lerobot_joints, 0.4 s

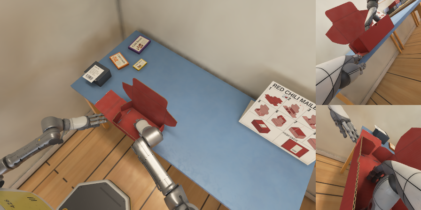R joints 50 35 -68 102 54 -52 7, 594 -3 819, 0 -3 -100, 38 92 -2, 77, tips 11 6 134, 25 98 135, 6 100 135, -11 97 131. L joints -17 27 -12 126 33 -49 -12, 451 263 766, 25 -15 -96, -83 48 -29, 37, tips 30 -104 101, 28 -155 105, 4 -159 117, -20 -155 107. Torso joints 750. Base. Camera 367 -247 1828, 38 25 -89, 60 -80 3
{"right_j1.pos": 50.2, "right_j2.pos": 35.3, "right_j3.pos": -67.7, "right_j4.pos": 102.4, "right_j5.pos": 54.4, "right_j6.pos": -51.9, "right_j7.pos": 6.8, "right_grip.pos": 74, "right_thumb_x.pos": 11.2, "right_thumb_y.pos": 5.8, "right_thumb_z.pos": 134.2, "right_index_x.pos": 25.0, "right_index_y.pos": 98.0, "right_index_z.pos": 134.8, "right_middle_x.pos": 5.7, "right_middle_y.pos": 100.3, "right_middle_z.pos": 135.0, "right_ring_x.pos": -11.2, "right_ring_y.pos": 96.8, "right_ring_z.pos": 130.9, "left_j1.pos": -17.3, "left_j2.pos": 27.1, "left_j3.pos": -12.4, "left_j4.pos": 126.5, "left_j5.pos": 32.6, "left_j6.pos": -48.9, "left_j7.pos": -12.0, "left_grip.pos": 35, "left_thumb_x.pos": 30.4, "left_thumb_y.pos": -104.3, "left_thumb_z.pos": 101.3, "left_index_x.pos": 28.4, "left_index_y.pos": -155.1, "left_index_z.pos": 104.8, "left_middle_x.pos": 4.3, "left_middle_y.pos": -159.3, "left_middle_z.pos": 117.3, "left_ring_x.pos": -19.7, "left_ring_y.pos": -154.9, "left_ring_z.pos": 107.3, "t1.pos": 750.0, "forward.pos": 0.0, "left.pos": 0.0, "turn_left.pos": 0.0}

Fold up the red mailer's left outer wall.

{"right_j1.pos": 50.8, "right_j2.pos": 34.3, "right_j3.pos": -68.8, "right_j4.pos": 100.8, "right_j5.pos": 55.5, "right_j6.pos": -53.3, "right_j7.pos": 6.5, "right_grip.pos": 77, "right_thumb_x.pos": 11.0, "right_thumb_y.pos": 5.9, "right_thumb_z.pos": 134.2, "right_index_x.pos": 24.9, "right_index_y.pos": 97.0, "right_index_z.pos": 135.0, "right_middle_x.pos": 6.6, "right_middle_y.pos": 105.7, "right_middle_z.pos": 138.0, "right_ring_x.pos": -11.1, "right_ring_y.pos": 96.9, "right_ring_z.pos": 130.9, "left_j1.pos": -17.1, "left_j2.pos": 28.6, "left_j3.pos": -12.3, "left_j4.pos": 126.6, "left_j5.pos": 35.0, "left_j6.pos": -47.5, "left_j7.pos": -13.1, "left_grip.pos": 38, "left_thumb_x.pos": 30.6, "left_thumb_y.pos": -104.2, "left_thumb_z.pos": 101.4, "left_index_x.pos": 28.4, "left_index_y.pos": -155.1, "left_index_z.pos": 104.8, "left_middle_x.pos": 5.0, "left_middle_y.pos": -166.0, "left_middle_z.pos": 109.0, "left_ring_x.pos": -18.8, "left_ring_y.pos": -156.8, "left_ring_z.pos": 105.0, "t1.pos": 749.6, "forward.pos": 0.0, "left.pos": 0.0, "turn_left.pos": 0.0}
